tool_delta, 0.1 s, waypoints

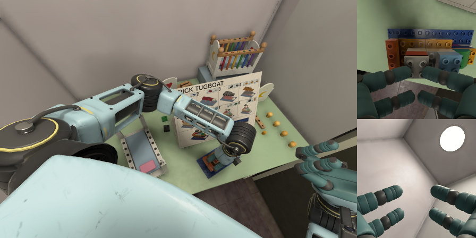R 263 192 68, -37 -85 38, 75 -51 -42, 34, tips 19 -25 109, 19 25 109, -19 25 110, -19 -25 110. L 174 568 161, 1 100 0, 86 -1 51, 12, tips 19 14 109, 19 -14 109, -19 -10 107, -19 9 107. Base. Head 29 57. Camera 661, 0 84 54, 100 0 0

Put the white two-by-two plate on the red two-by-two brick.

R500499501500500500499t500500501i500500501m500500500r500500500 L499501501500500500488t500496497i500505497m500500500r500500500 B500500500 E499500
